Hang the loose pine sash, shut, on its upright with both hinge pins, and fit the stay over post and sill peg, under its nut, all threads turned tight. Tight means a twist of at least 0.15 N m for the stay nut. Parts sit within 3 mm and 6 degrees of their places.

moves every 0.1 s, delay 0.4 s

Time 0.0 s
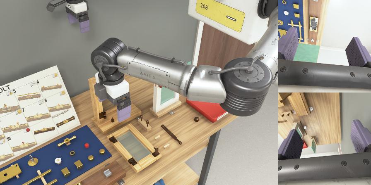C541 R438639516500600500439500580094e486546470 L483643397500600500561500420094e559597366

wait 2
L500502502500499500500
L500506505500498500500
L500510508500497501500e500513503
L501513511501496501500e501523505
L502517514501494501500e501527507
L501520517502492502500e501528508
L501522519502490503500e502532510
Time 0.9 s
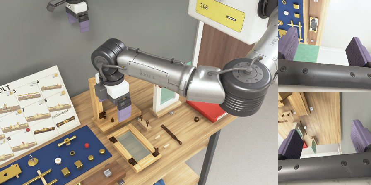C541 R438639516500600500439500580094e486546470 L483645398500600500562500422094e559598367

L503524521502488503500e504538513
L504525523503487503500e506542516
L505526523503484503500e508543518
L506526523504482503500e511545521
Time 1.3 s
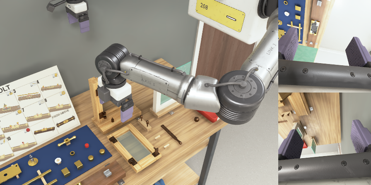C541 R438639516500600500439500580094e486546470 L484652404497600502569503428094e559608369

L508526521504479503500e514546523
L509527519505477503500e518547526
L511527517505475502500e521547529
L514527515505473502500e524545531
